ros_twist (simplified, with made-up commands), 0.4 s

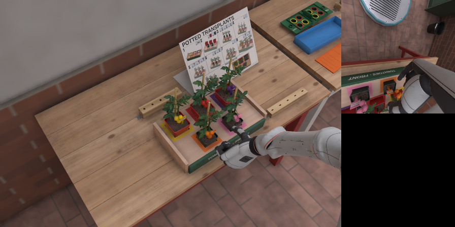R 618 -5 959, 88 -5 -47, -36 58 -73, 52, tips 21 16 177, 22 116 178, 9 62 106, -14 57 94, -30 56 85. Base. Camera 56 461 2119, 54 -21 -82, -37 -93 0

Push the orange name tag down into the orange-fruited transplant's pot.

twist: {linear: {x: -0.001, y: 0.000, z: 0.001}, angular: {x: 0.00, y: 0.00, z: 0.00}}
gripper: {position: 0.052}
thumb: {thumb_x: 0.000, thumb_y: 0.000, thumb_z: 0.000}
index: {index_x: 0.000, index_y: 0.000, index_z: 0.000}
middle: {middle_x: 0.000, middle_y: 0.000, middle_z: 0.000}
ring: {ring_x: 0.000, ring_y: 0.000, ring_z: 0.000}
little: {little_x: 0.000, little_y: 0.000, little_z: 0.000}
cmd_vel: {linear: {x: -0.105, y: 0.052}, angular: {z: 0.000}}
